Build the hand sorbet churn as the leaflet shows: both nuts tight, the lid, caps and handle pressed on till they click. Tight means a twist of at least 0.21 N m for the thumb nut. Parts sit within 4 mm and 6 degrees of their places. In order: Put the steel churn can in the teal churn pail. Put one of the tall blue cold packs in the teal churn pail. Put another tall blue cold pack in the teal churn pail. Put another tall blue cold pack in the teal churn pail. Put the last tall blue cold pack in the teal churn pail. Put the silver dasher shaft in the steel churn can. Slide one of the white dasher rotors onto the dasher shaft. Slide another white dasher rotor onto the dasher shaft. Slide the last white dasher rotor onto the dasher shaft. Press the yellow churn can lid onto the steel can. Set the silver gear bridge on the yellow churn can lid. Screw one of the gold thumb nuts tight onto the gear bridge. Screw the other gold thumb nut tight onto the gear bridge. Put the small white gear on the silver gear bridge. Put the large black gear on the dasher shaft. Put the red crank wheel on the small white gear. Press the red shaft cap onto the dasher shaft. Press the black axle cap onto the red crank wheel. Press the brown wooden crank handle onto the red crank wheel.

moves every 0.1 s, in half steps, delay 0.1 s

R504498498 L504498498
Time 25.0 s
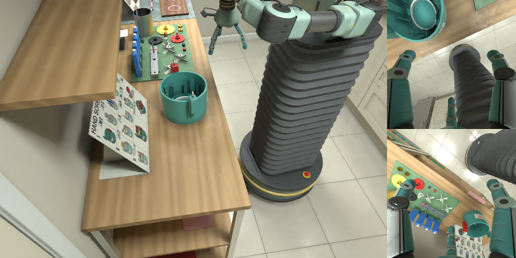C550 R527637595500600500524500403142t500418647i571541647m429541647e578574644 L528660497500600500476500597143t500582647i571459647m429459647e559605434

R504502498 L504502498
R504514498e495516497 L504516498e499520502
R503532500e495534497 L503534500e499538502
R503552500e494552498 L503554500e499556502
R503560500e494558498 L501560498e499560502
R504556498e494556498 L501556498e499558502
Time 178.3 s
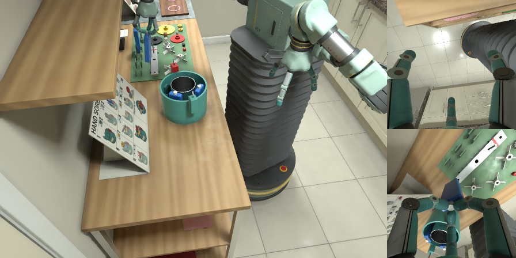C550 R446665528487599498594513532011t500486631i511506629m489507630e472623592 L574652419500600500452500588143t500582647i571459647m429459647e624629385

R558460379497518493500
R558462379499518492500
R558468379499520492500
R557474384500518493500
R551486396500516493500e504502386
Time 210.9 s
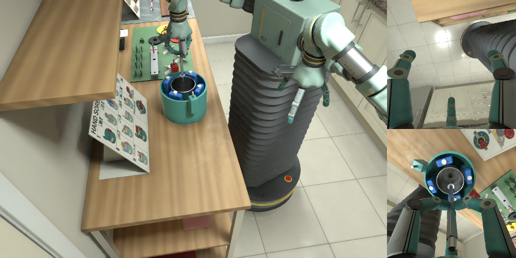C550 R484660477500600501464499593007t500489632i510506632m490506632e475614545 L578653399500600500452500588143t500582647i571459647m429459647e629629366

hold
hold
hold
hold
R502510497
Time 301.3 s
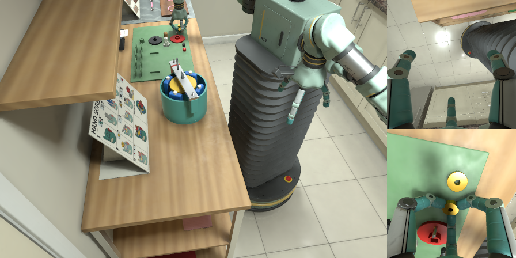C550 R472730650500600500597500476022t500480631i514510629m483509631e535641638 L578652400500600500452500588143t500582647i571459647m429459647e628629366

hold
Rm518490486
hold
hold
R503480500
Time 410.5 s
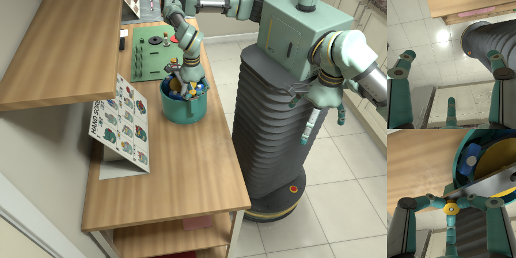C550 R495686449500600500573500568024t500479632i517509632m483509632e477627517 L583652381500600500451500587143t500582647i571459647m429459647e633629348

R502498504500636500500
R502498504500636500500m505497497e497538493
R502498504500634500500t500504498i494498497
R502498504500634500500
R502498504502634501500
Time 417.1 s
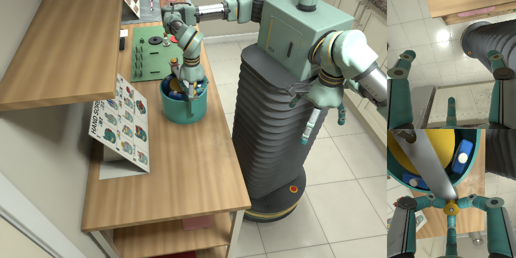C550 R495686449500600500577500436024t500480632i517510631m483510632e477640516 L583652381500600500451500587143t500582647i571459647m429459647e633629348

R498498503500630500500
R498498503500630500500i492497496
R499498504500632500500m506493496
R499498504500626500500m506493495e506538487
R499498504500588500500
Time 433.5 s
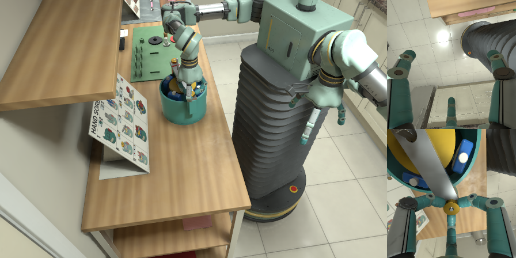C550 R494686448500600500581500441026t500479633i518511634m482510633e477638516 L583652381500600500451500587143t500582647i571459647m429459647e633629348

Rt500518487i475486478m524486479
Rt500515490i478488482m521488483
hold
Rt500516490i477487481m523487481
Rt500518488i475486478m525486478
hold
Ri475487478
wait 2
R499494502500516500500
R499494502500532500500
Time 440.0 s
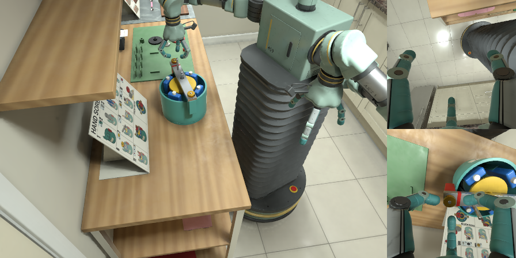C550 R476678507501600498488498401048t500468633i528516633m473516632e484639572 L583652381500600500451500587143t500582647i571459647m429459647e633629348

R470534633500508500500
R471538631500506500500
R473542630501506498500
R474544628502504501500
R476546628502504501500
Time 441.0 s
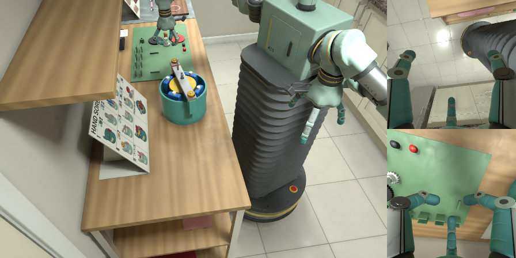C550 R462699566501600498480498402048t500468633i528516633m473516632e517639610 L583652381500600500451500587143t500582647i571459647m429459647e633629348

R479552624
R480552623502502501500
R481548614
R483542601500502503500
R487534581
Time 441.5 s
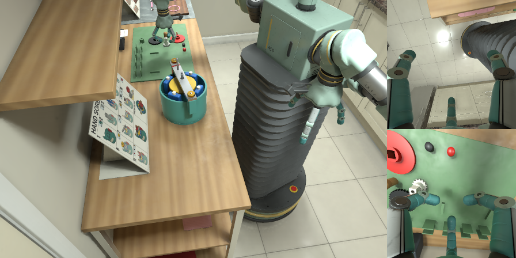C550 R456711591501600499478499402048t500468633i528516633m473516632e522638612 L583652381500600500451500587143t500582647i571459647m429459647e633629348

R492524560502502501500
R495514538502502501500
hold
R501500506
R503498500502500501500
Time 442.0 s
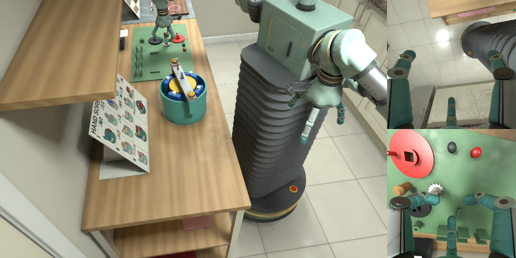C550 R454714600500600499477499403048t500468633i528516633m473516632e522638612 L583652381500600500451500587143t500582647i571459647m429459647e633629348

hold
hold
R503496500 B499496500
B497486498
B495476497
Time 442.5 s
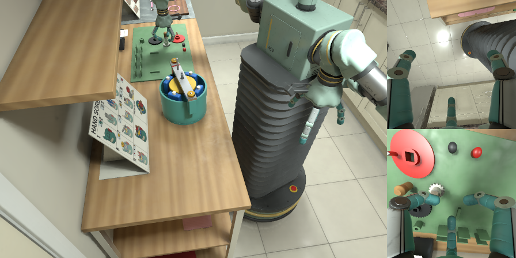C550 R454714601500600500477500403048t500468633i528516633m473516632e521638615 L582653382500600501452499587143t500582647i571459647m429459647e632629350

B495474497
B497482498
hold
hold
hold
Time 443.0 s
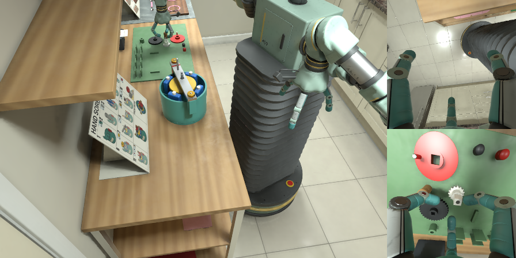C550 R452716612501600499476499403048t500468633i528516633m473516632e520638623 L578652393501600499452501588143t500582647i571459647m429459647e629629357

hold
hold
hold
hold
hold
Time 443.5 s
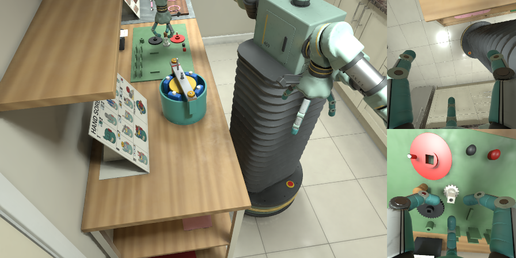C550 R452715610500600500476500403048t500468633i528516633m473516632e520638622 L579652391500600500452500588143t500582647i571459647m429459647e629629357

hold
hold
R507508493
R507524493
R508544496
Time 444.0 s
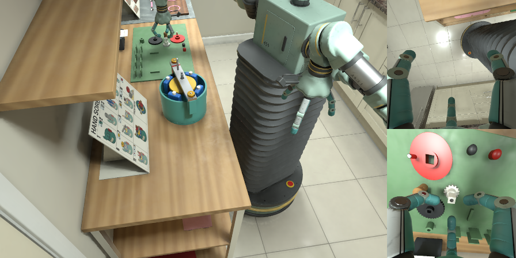C550 R453715610500600500476500403048t500468633i528516633m473516632e520638622 L579652390500600500452500588143t500582647i571459647m429459647e629629357

R504552498
R503554500
R504548498
R503536500
R503526500502500501500
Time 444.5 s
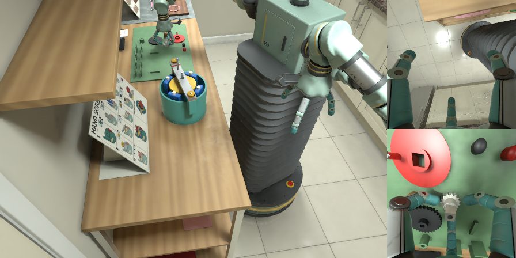C550 R453727609500600500476500403048t500468633i528516633m473516632e517640621 L579652391500600500452500588143t500582647i571459647m429459647e629629357

R503514500
hold
hold
Rt500504500i497498500m503498500
Rt500511500i491494500m509494500
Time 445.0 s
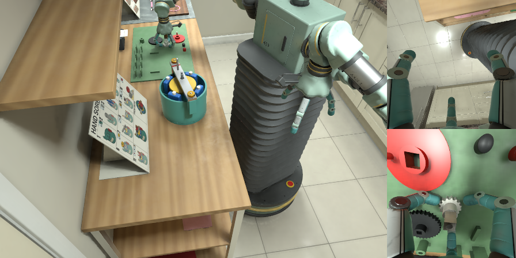C550 R453730609500600500476500403048t500468633i528516633m473516632e516641620 L579652391500600500452500588143t500582647i571459647m429459647e629629357

Rt500505498i493496496m507496497
Rt500503500i498499500m502499500
Rt500503498i496498498m504498498
Rt500512495i485491492m515491492
Rt500519489i476486482m524486482
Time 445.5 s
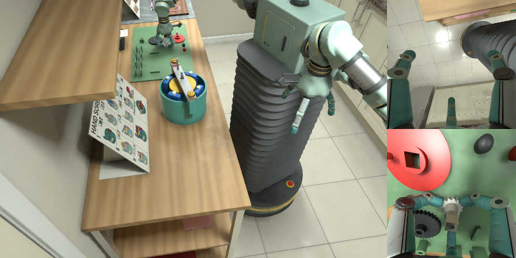C550 R453730609500600500476500403032t500476632i521512632m479512632e516641620 L579652391500600500452500588143t500582647i571459647m429459647e629629357

Rt500520487i474485479m526485479
Rt500517490i479487484m522488484
Rt500514492i483489488m519490487
hold
Rt500513492i484489489m519490488
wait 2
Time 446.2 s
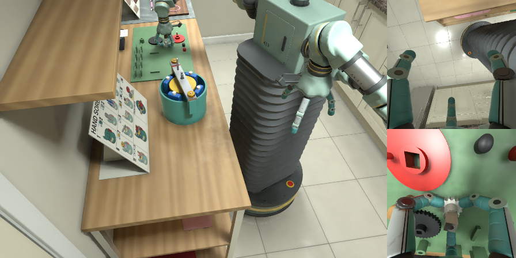C550 R453730609500600500476500403031t500477632i520512631m479511631e517641620 L579652391500600500452500588143t500582647i571459647m429459647e629629357

Rm518491488
hold
R502496497t500512493i485489490m518491489
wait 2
Rm517491489
hold
R503496500
R504494498
R503482495
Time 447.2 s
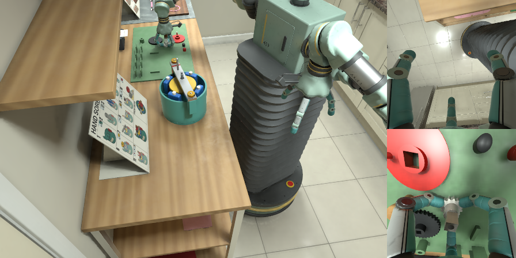C550 R453729609500600500476500403031t500477632i520512632m479512631e517641620 L579652391500600500452500588143t500582647i571459647m429459647e629629357

R505466493
R505444493
R505428493500498500500
R508418486500488500500
R512420472500476500500
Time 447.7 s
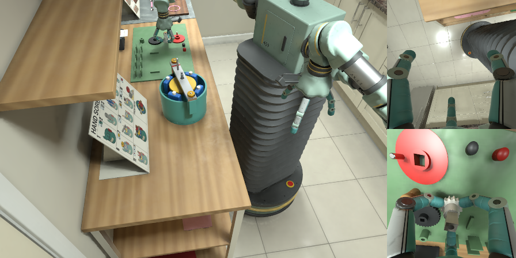C550 R454718607500600500478500402031t500477632i520512632m479512631e520638622 L579652391500600500452500588143t500582647i571459647m429459647e629629357

R517428458500462500500
R518436449500456500500
R518444447498454499500
R518450447498454499500
R521456446498452499500
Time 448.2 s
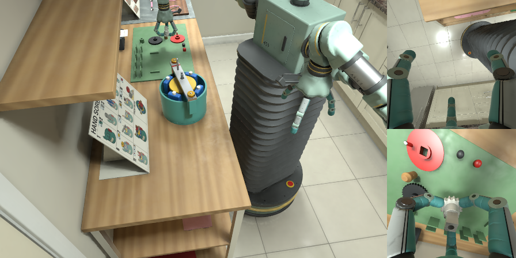C550 R457706598500600500506500400031t500477632i520512632m479512631e522636623 L579652391500600500452500588143t500582647i571459647m429459647e629629357

R521460446499452502500
R521464446499452502500
R521466446497452500500
R518468447498452499500
R519468445498452499500
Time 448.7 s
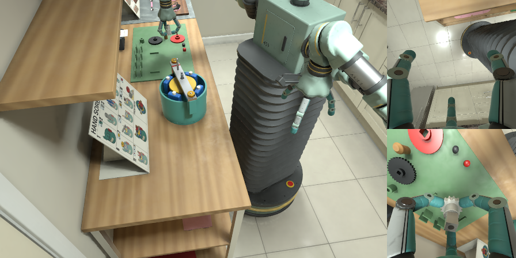C550 R461697586499600499544499410031t500477632i520512632m479512631e522635623 L579652391500600500452500588143t500582647i571459647m429459647e629629357

R519470445500454500500
R521470446499454502500
R520470448499452502500
R520470448497452500500
R518472447499452502500i486489490m516492490
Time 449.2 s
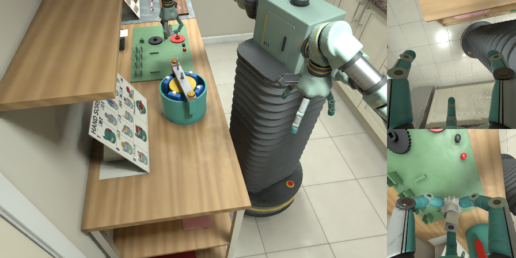C550 R465692575499600498570499429031t500477632i520512632m479512631e519636622 L579652391500600500452500588143t500582647i571459647m429459647e629629357

R519474445500454500500
R519472445499454502500
R519472445498452499500
R520472448497452500500
R520474448499452502500
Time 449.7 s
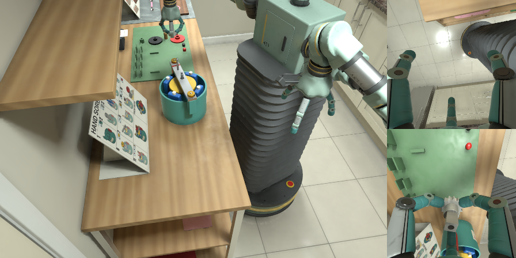C550 R469686562500600497592499462031t500477632i520512632m479512631e513639618 L579652391500600500452500588143t500582647i571459647m429459647e629629357

R520474448499454502500
R518476447499452502500e461508472
R518476447500454500500e459506471
R518476447499452502500e459502469
R518476447499452502500e459502469
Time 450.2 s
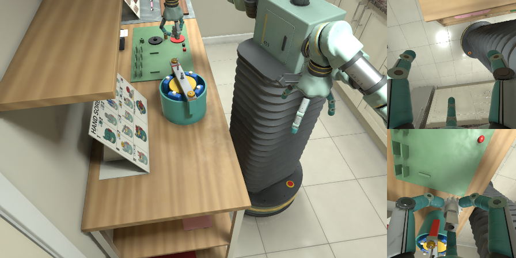C550 R473681551500600497600500497031t500477632i520512632m479512631e505640612 L579652391500600500452500588143t500582647i571459647m429459647e629629357

R518476447499452502500
R518476447499454502500
R518478447499454502500
R518478447499454502500
R516478445499452502500
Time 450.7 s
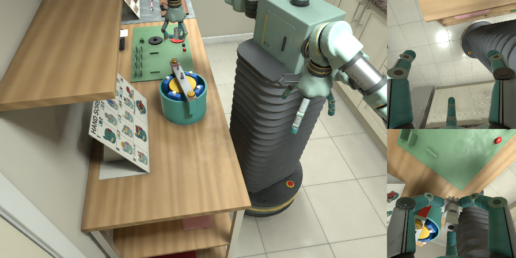C550 R476677540500600496596501529031t500477632i520512632m479512631e499640606 L579652390500600500452500588143t500582647i571459647m429459647e629629357

R516478445499452502500
R516480445499452502500
R516482445500452500500
R516482445499454502500
R515482444500454503500
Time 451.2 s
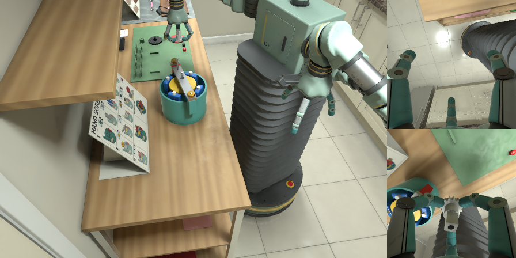C550 R479673528500600496579502561031t500477632i520512632m479512631e490639596 L579652390500600500452500588143t500582647i571459647m429459647e629629357

R515482444500454503500
R513484443502452501500
R512486445500452500500
R510488444499452502500
R510490444499454502500
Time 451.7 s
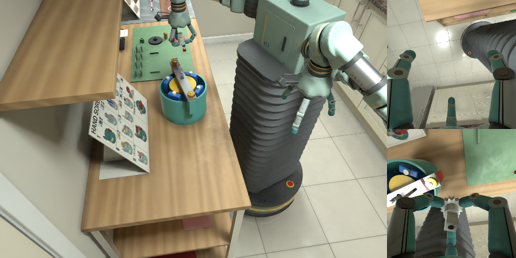C550 R482670514500600497550503587031t500477632i520512632m479512631e482635582 L579652390500600500452500588143t500582647i571459647m429459647e629629357

R509492442499452502500
R507494441502454501500
R506496443502454501500
R505498445502456501500
R503500451500460500500
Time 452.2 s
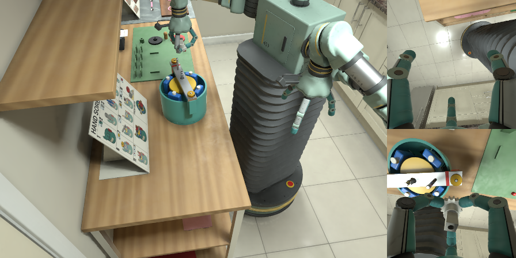C550 R483669502500600498520502598031t500477632i520512632m479512631e478633572 L579652390500600500452500588143t500582647i571459647m429459647e629629357

R501502457500466500500
R500502466500474500500
R500502476500482500500
R502500487500490500500
hold
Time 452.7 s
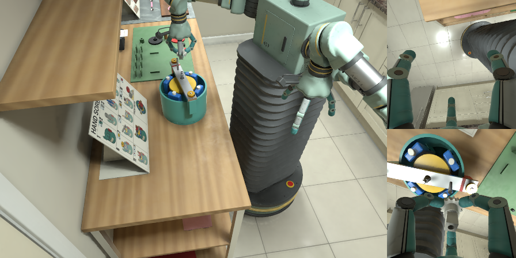C550 R483670494501600499498502600031t500477632i520512632m479512631e475631562 L579652390500600500452500588143t500582647i571459647m429459647e629629357

R502498501
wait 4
R501498506
hold
hold
R500498503
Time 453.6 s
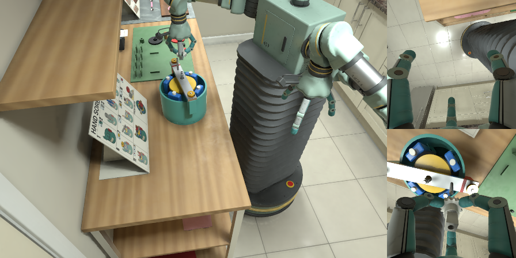C550 R483670494501600498497502600031t500477632i520512632m479512631e475631562 L579652390500600500452500588143t500582647i571459647m429459647e629629357

hold
hold
R491502496502498501500
R479504488500498503500
R474504484500498503500
R479504485
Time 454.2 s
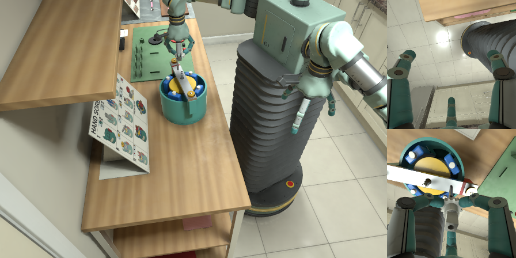C550 R480671492500600499496501600031t500477632i520512632m479512631e475631560 L579652390500600500452500588143t500582647i571459647m429459647e629629357

R487504491
R495506497
R499508502
R502508504499498502500
hold
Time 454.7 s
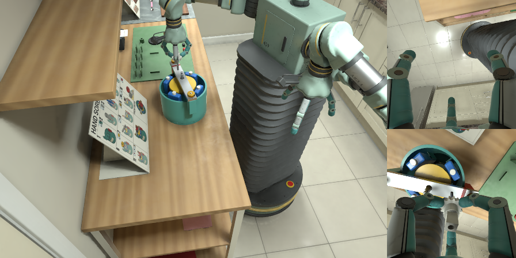C550 R478673491500600499496501600031t500477632i520512632m479512631e474631559 L579652390500600500452500588143t500582647i571459647m429459647e629629357

hold
hold
R502512501
R500528503
R500544503
R502550504e498542496
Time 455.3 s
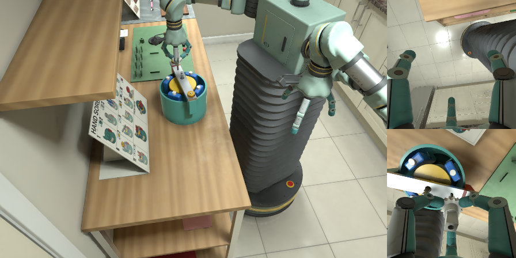C550 R478676491500600499496501600031t500477632i520511632m479512631e474634560 L579652390500600500452500588143t500582647i571459647m429459647e629629357

R502546504
R500540503
R500528503
R502520501
R502510501
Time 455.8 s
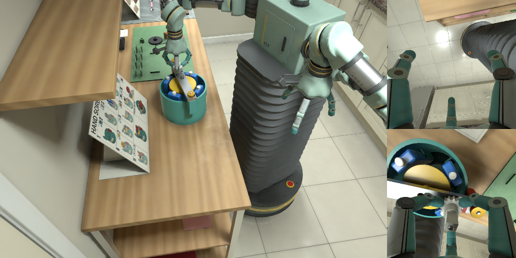C550 R478685491500600499495501600031t500477632i520511632m479512631e474641560 L579652390500600500452500588143t500582647i571459647m429459647e629629357

hold
Rt500512492i486490491m516491490
hold
hold
Rt500506497i492495496m508495496
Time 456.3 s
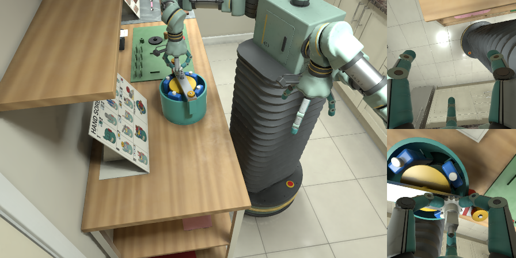C550 R478686490499600499496501600031t500477632i520511632m479512631e474641560 L579652390500600500452500588143t500582647i571459647m429459647e629629357

Rt500500501i499500500m501500500
Rt500498500i501501500m499501500
Rt500497500i502501500m498501500
Rt500496500i503501500m497502500
Rt500495500i505502500m495503500
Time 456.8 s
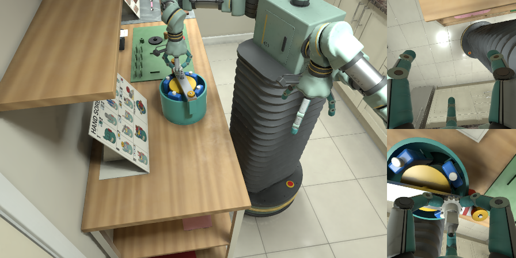C550 R478686490500600499496501600037t500473632i523513632m477513632e474641560 L579652390500600500452500588143t500582647i571459647m429459647e629629357

Ri504502500
Rm498501500
Ri501501500
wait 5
R500490503
R500476503
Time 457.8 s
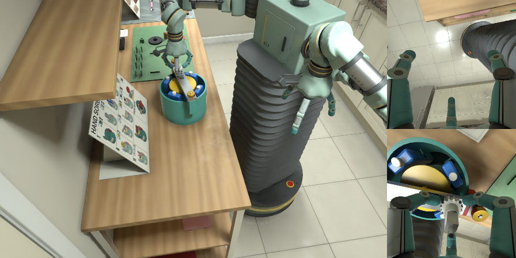C550 R478686490500600499496501600045t500469632i527515632m473515632e474641560 L579652390500600500452500588143t500582647i571459647m429459647e629629357

R500456503502500501500
R502436501503500500500
R498426506503502500500t500503500i496498500m504498500
R491426516501506498500
R481438533500514500500t500504500
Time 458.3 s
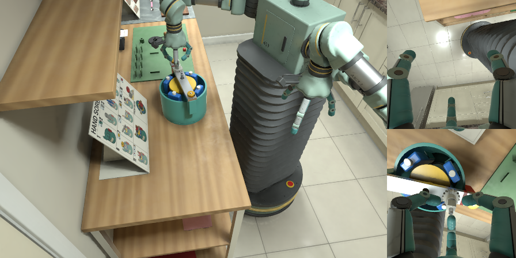C550 R478674491500600500497500600040t500471632i524514632m476514632e474632559 L579652390500600500452500588143t500582647i571459647m429459647e629629357

R472452554498522499500i497499498m502499499
R466470576498530499500t500507497i492495495m508495496
R461486597498536499500t500501499i498498499m502499499
R460502613500540500500t500504499i494496498m506496498
R460512623500542500500t500497502i504502503m496502503
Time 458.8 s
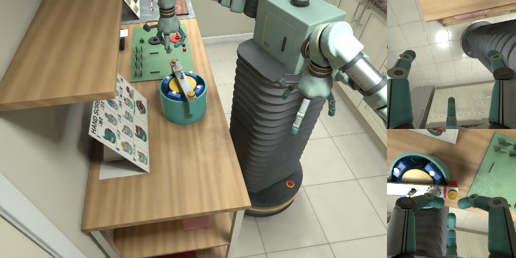C550 R470668507500600499519501598028t500476631i518510630m481511630e479629575 L579652390500600500452500588143t500582647i571459647m429459647e629629357

R462520627500542500500i504503503
R462526627500542500500
R464532628500540500500
R463534626502540501500
R466536625502538501500
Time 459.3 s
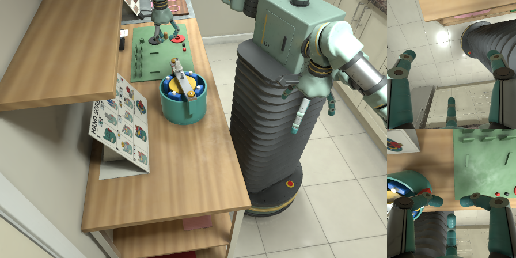C550 R461674535500600498548501588036t500474632i522513633m478513633e491634597 L579652390500600500452500588143t500582647i571459647m429459647e629629357

R467538624502538501500
R467540624500538500500
R467540624500538500500
R467542624503538500500
R467542624503538500500
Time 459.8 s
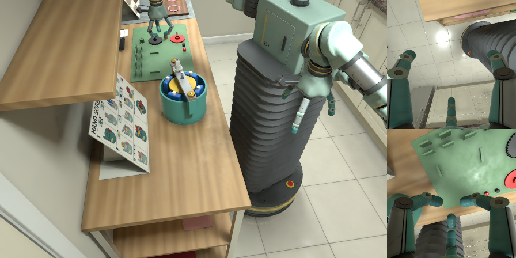C550 R452683561501600499571501570036t500474632i522513633m477513633e503637610 L579652391500600500452500588143t500582647i571459647m429459647e629629357

R468544622502538501500
R469546620502538501500
R471548621502536501500
R469548620502536501500
R469550620502536501500
